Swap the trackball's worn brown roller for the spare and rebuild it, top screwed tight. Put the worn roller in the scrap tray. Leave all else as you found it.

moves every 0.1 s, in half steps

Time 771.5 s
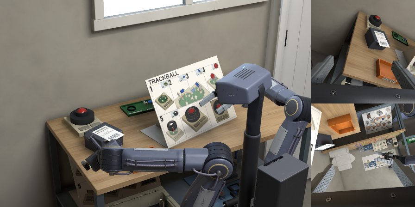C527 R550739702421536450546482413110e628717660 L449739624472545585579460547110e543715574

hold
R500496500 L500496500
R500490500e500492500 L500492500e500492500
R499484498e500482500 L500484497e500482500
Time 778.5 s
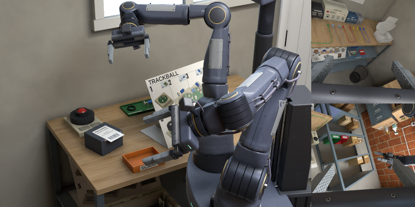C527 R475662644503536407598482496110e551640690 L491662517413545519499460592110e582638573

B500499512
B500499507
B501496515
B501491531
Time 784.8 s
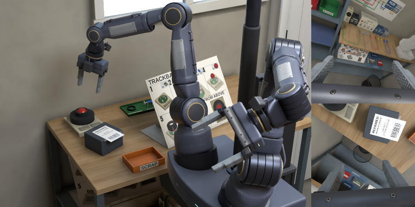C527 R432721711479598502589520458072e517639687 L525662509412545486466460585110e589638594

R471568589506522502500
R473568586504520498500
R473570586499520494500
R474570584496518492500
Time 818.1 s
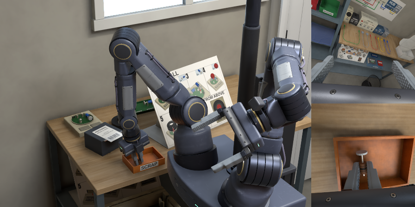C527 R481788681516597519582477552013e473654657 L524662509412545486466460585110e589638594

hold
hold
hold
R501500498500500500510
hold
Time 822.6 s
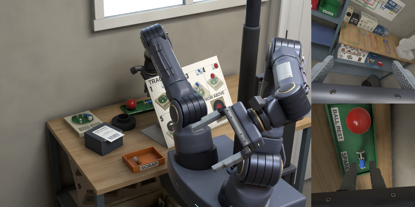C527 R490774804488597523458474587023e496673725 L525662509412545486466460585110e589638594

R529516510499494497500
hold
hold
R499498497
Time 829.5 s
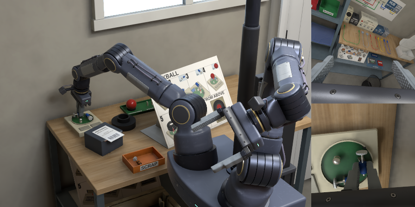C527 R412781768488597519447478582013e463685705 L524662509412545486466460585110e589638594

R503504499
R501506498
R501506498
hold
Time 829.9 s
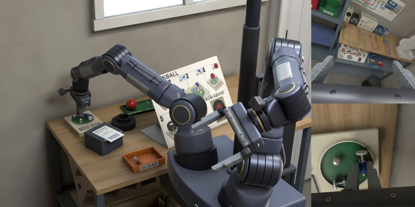C527 R412782768489597520447477581013e462687704 L525662509412545486466460585110e589638594

hold
hold
R500500500499500502510
R500500500499500502509
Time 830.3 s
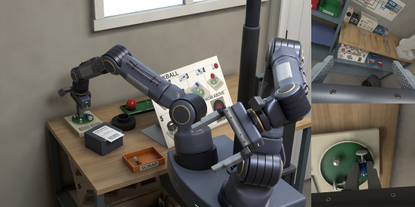C527 R412782768489597519447478582013e462687704 L525662509412545486466460585110e589638594

hold
hold
R501492496
R504472493
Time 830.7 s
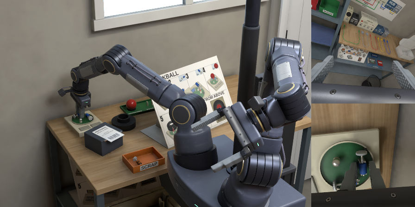C527 R412782768489598519447478582022e462687704 L524662509412545486466460585110e589638594

R507452490
R508446488e506464480
R507454490
R504472493
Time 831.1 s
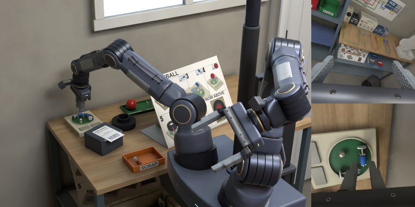C527 R413772766489597519447477582022e464680701 L524662509412545486466460585110e589638594

R504488498
hold
hold
R520496506501514506540
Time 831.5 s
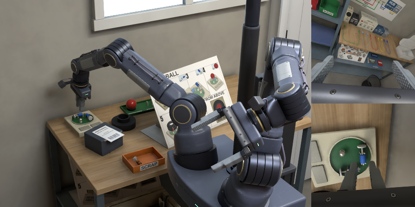C527 R413771766489597519448477582022e464679700 L524662509412545486466460585110e589638594

R539494517504528512540
R562490530504544519540
R579490537503556524540
R593492544503566528535
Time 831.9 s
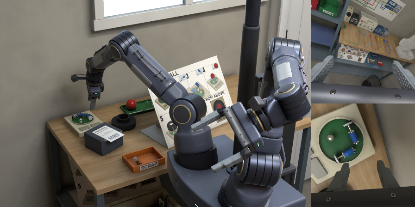C527 R427770773482595527484470594059e469672701 L524662509412545486466460585110e589638594

R593494544500566529500
R598496544497566529500
R596500543495566528500
R597506542493566524500
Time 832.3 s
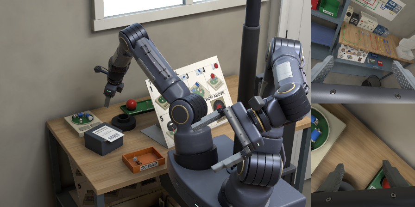C527 R448770783478591535537474589072e478666705 L525662509412545486466460585110e589638594

R597510542493566522500
R593514541494562520500
R586514537493556517500e512514522
R569512527494544513500
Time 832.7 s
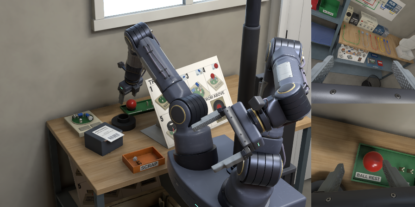C527 R467773791482590539574486565072e483667711 L525662509412545486466460585110e589638594

R544508517496528509500
R523502508499516504500
hold
hold
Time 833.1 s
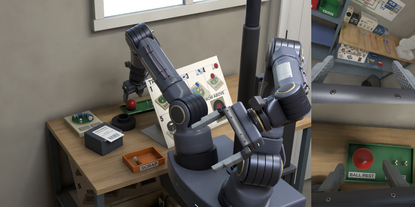C527 R471774793483590540581490558072e483668712 L525662509412545486466460585110e589638594

hold
R499512504
R496526509
R495534514
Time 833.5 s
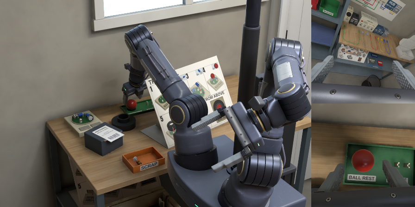C527 R470778795483590540581489558072e482671714 L525662509412545486466460585110e589638594

R494532515
R494530513
R497522508
R499510504
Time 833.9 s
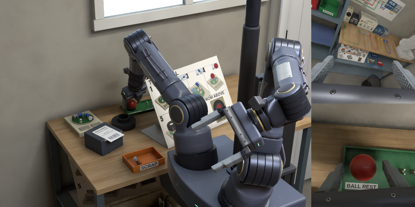C527 R469784798483590540581489558072e481676718 L525662509412545486466460585110e589638594

R500502500
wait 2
R501498498500500500460
R501498498500500500460
R501498498500500500460
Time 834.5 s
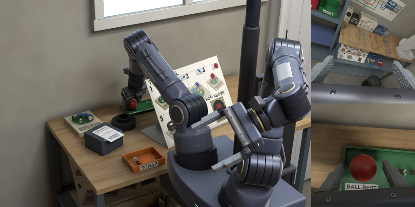C527 R469784798483590540581489558070e481677718 L525662509412545486466460585110e589638594

hold
R501498498500500500460
R501498498500500500460
R501494498500500500490
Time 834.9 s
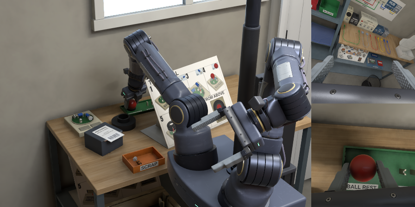C527 R469784797483590540581489558049e481677718 L525662509412545486466460585110e589638594

R501478498500500500490
R497460498500498500490
R480446487499496502500
R461442471499496502500
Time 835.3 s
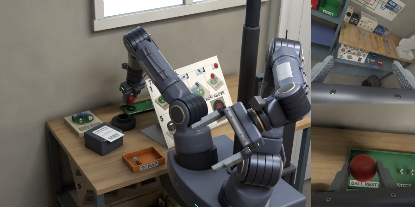C527 R466776796482590539580490559049e481673715 L525662509412545486466460585110e589638594

R439452459498494503500
R424468448498490503500
R416478446498488503500
R414482442498488503500
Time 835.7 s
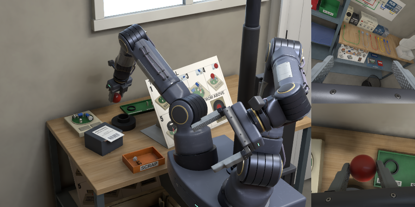C527 R449770785478591536576493565049e478667706 L525662509412545486466460585110e589638594

R415484443498490503500
R415488443498490506500e471498464
R414494442498490506500e470504465
R415500443498488503500e472506469
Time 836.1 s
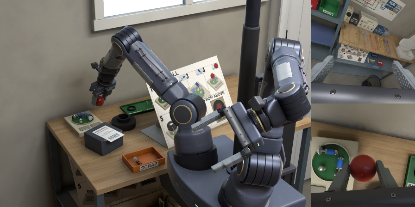C527 R431768773472590533571496571049e472667698 L524662509412545486466460585110e589638594

R419502445498490503500
R427502451499490504500
R444500462499492504500
R464498475
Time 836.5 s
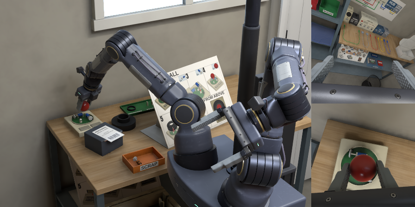C527 R416769764468590530566498575049e467668693 L524662509412545486466460585110e589638594

R485498487499498502500
hold
hold
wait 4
R504496498
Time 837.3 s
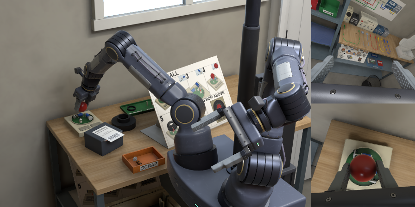C527 R415769763467590529565499576049e466669692 L524662509412545486466460585110e589638594

hold
R503496499
hold
R503508499
R503526499
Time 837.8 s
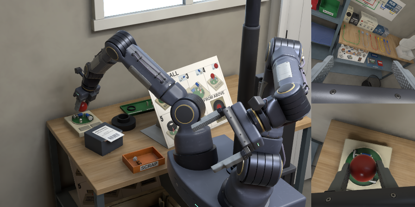C527 R415770763467590529565499576049e466669693 L524662509412545486466460585110e589638594

R503538499
R502536501
R503524499
R503508499
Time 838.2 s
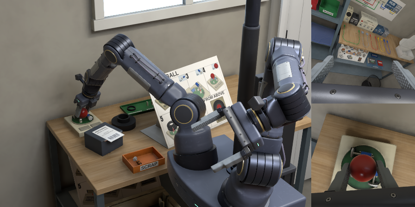C527 R415778763468590529565499576049e465673695 L524662509412545486466460585110e589638594

hold
hold
hold
hold
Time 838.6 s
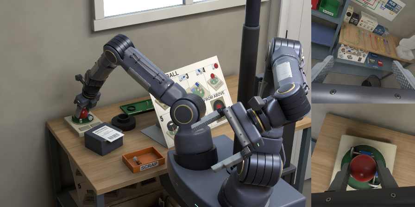C527 R415778763467590529565499576049e465673695 L524662509412545486466460585110e589638594

R503498499500500500523
hold
hold
hold
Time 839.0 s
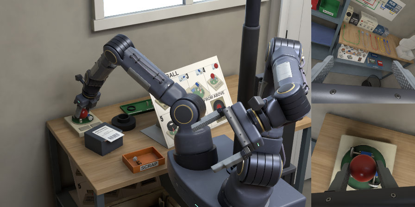C527 R415778763468590529565499576049e465673695 L524662509412545486466460585110e589638594

hold
hold
hold
hold
R502494497
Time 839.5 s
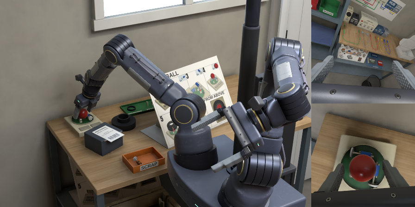C527 R415778763468590529565499576072e465673695 L524662509412545486466460585110e589638594

R510478492
R522460486501496498500
R546450483504482491500
R572452486506464480500
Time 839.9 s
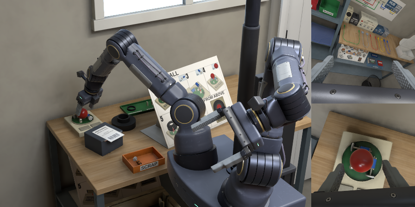C527 R420771761469590529561496579072e469666693 L524662509412545486466460585110e589638594

R594470493506444470500
R607490500504430462500
R608506501500426461500
R604512500491428463500
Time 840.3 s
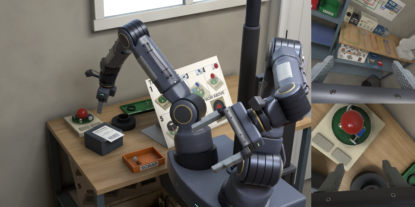C527 R441768760481596519515484598072e479659697 L525662509412545486466460585110e589638594

R596514497486432467500e513508528
R584516497483440472500
R565514496484454477500
R546508500488468485500
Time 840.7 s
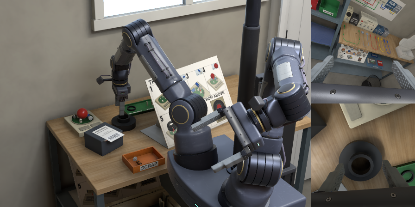C527 R459771760497600503469496595072e481661703 L525662509412545486466460585110e589638594

R523502498494484494500
hold
hold
hold
R501498498500500500500
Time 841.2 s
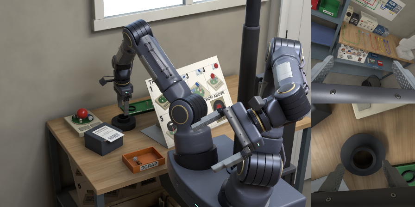C527 R462772760500600500462500593072e482662704 L525662509412545486466460585110e589638594

R501502498
R501514498
R501528498
R501536498
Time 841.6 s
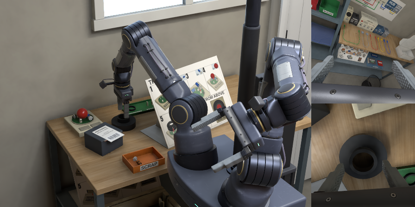C527 R462776760500600500462500593072e481664705 L525662509412545486466460585110e589638594

R500538500
R501532498
R503526499
R503514499
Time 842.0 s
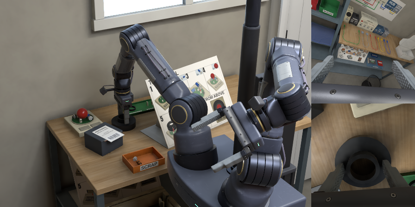C527 R462783760500600500462500593072e478668708 L525662509412545486466460585110e589638594

hold
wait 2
R501498498500500500460
R501498498500500500460
R501498498500500500460
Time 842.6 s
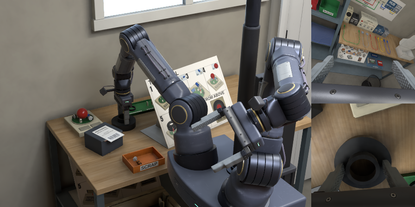C527 R462784760500600500462500593069e478668708 L525662509412545486466460585110e589638594

hold
R501498498500500500460
R501498498500500500490
R501486498500500500490
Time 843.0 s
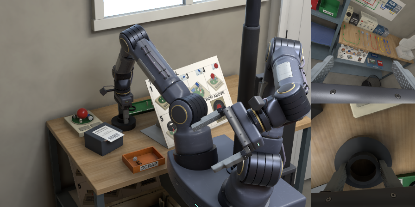C527 R462783760500600500462500593058e478668708 L525662509412545486466460585110e589638594

R500470500500500500490
R491452506
R475438515500498500500
R455440527500496500500
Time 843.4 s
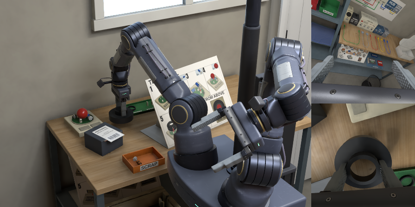C527 R458773762500600500461500592058e480665706 L525662509412545486466460585110e589638594

R434450540500494500500
R420462540500494500500
R410466533500494500500
R408470515502494501500
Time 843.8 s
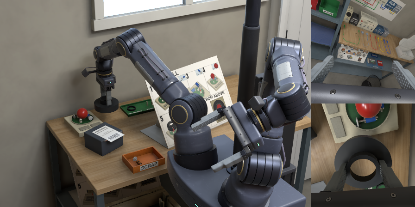C527 R440765770501600499457501590058e475672708 L524662509412545486466460585110e589638594

R408474493502494501500
R410478476502492501500
R414484466
R429488466499494502500
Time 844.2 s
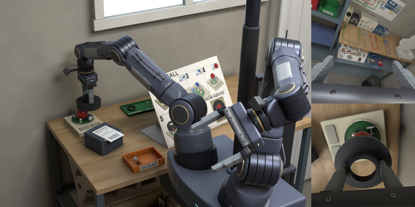C527 R421761765501600500453500588058e468679707 L524662509412545486466460585110e589638594

R449492475
R473494487
R492496494
hold
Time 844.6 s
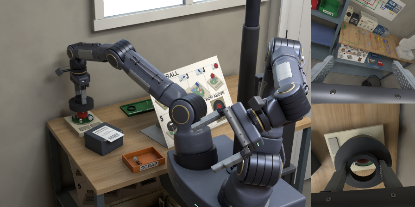C527 R415760763500600500452500588058e466682706 L524662509412545486466460585110e589638594

hold
R503512499500494500500
R506528499500490500500
R506542499500490500500
